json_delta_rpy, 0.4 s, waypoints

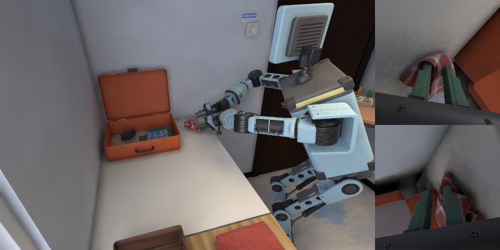R 699 -256 61, 90 8 -43, -43 -4 -90, 19. L 656 -145 28, 87 -4 -50, 45 48 75, 19. Base. Camera 378 1068 773, 25 -83 -50, -96 -27 -3

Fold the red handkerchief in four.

{"left": {"position": {"x": 3.6, "y": 1.7, "z": 0.7}}, "base": {"forward": 0.2, "left": 0.1, "turn_left": 0.0}}
